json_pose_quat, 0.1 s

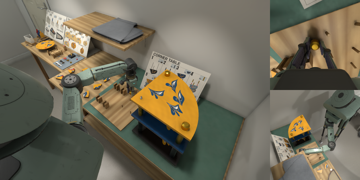R 796 44 814, 0 0 -100, -58 -82 0, 28. Base. Camera 116 -299 1604, 64 29 -71, 41 -91 0
{"arm": {"position": [0.796, 0.044, 0.814], "rotation": [0.000, -0.953, 0.304, -0.001], "gripper": 0.028}, "base": [0.000, 0.000, 0.000]}

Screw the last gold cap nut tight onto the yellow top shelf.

{"arm": {"gripper": 0.000}}
